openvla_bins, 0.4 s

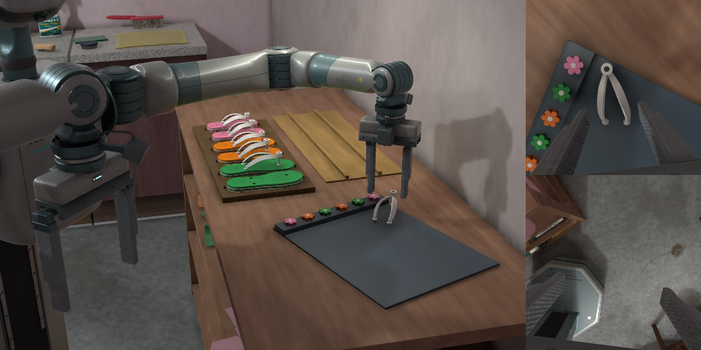R -227 139 995, 3 92 38, -49 35 -80, 128. L 284 33 1657, 3 92 38, 91 14 -39, 66. Base. Camera 753, -3 -92 -38

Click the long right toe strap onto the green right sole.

128 128 128 128 128 128 255 129 143 135 128 128 128 131 128 128 128
